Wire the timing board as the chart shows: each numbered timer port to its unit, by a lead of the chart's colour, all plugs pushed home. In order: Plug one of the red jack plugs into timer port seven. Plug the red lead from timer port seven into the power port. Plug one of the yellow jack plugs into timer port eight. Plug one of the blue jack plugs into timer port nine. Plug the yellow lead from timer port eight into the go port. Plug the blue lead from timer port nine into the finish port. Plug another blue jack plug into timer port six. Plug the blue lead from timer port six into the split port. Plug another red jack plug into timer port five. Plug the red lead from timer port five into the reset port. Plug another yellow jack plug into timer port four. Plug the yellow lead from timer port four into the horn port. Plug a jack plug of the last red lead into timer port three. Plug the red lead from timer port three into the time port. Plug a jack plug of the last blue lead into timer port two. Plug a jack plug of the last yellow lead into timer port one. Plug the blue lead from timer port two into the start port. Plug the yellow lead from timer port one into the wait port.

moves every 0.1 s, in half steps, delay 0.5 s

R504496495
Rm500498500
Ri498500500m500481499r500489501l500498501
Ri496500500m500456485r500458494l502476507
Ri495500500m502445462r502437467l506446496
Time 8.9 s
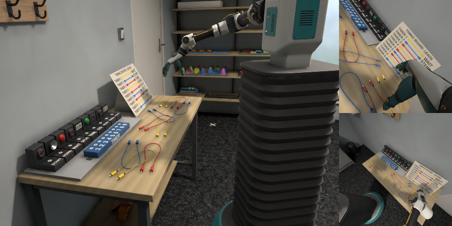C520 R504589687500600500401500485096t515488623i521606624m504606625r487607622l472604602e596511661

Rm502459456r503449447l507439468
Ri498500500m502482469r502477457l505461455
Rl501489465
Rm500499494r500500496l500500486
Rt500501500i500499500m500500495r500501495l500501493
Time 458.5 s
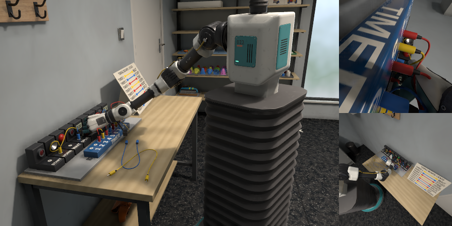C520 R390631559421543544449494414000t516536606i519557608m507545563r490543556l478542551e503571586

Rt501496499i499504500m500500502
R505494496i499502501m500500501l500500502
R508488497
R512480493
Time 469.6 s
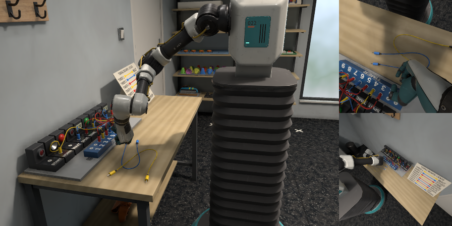C520 R439622521438555555564577496011t517528606i517566608m506543574r490540566l479539560e476546561

R508500524502486466500
R508500524500486464500
R508498524499488466500
R507498525498488464500
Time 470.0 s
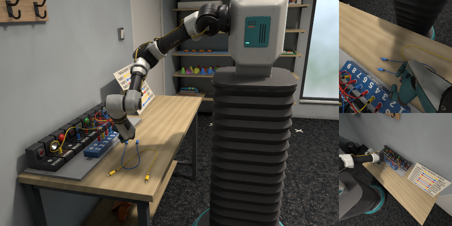C520 R441623526447566553580560506011t517528606i517566608m506543574r490540566l479539560e473540560

R508500527496486465500
R508504524494488466500
R507508522497490470500
R505512516497492477500
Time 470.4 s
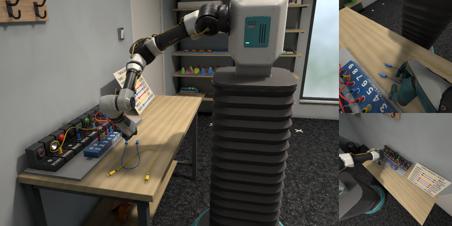C520 R443624532462579548592534517011t517528606i517566608m506543574r490540566l479539560e469534559

R506516511498492484500
R505516506498496491500
R504512502499498496500
R502506499
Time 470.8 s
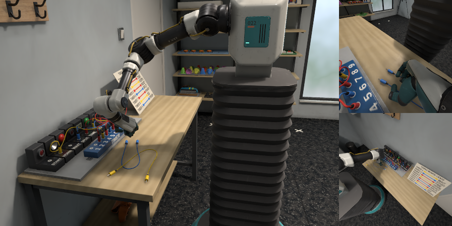C520 R445626537477587543596513524011t517528606i517566608m506543574r490540566l479539560e469534559

R502500499
hold
hold
R502504506
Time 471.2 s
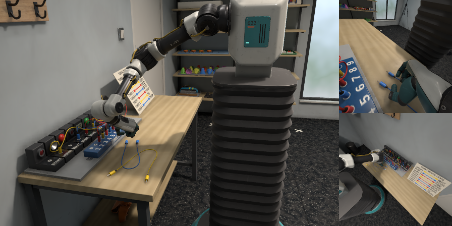C520 R446630540488591540596500529011t517528606i517566608m506543574r490540566l479539560e473543558

R499514516500496500500
R498526527500492500500
R494536532500490500500
R495540529501492502500
